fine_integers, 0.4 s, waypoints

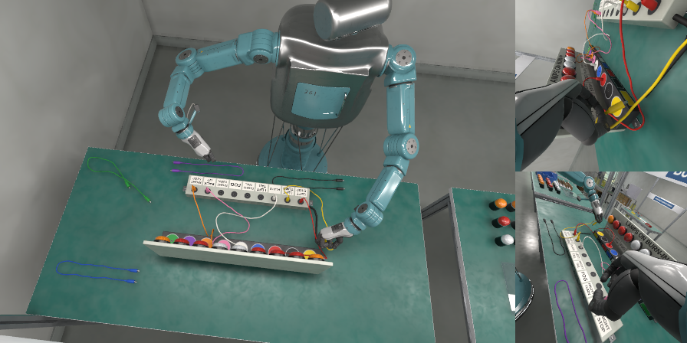R 369 -404 190, -16 20 -97, 77 64 1, 9, tips 17 30 106, 18 64 108, 6 44 74. L 665 78 98, 52 0 -86, -8 99 -6, 0, tips 18 -41 107, 19 -52 108, 7 -45 62. Base. Camera 925 -192 1293, -42 -1 -91, -11 99 3
36867,-40394,18951,-12242,-26332,-1681,906,1738,3005,10590,1774,6447,10772,632,4374,7409,66503,7813,9845,-1288,25971,-420,0,1769,-4069,10709,1900,-5225,10791,654,-4548,6205,0,0,0

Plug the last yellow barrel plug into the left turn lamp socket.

36869,-40393,18955,-12244,-26333,-1676,870,1741,2996,10591,1784,6447,10735,630,4351,7392,68642,5096,11528,-372,21170,-689,0,1970,-5369,9910,2202,-4125,10091,654,-4571,6212,0,-3,0
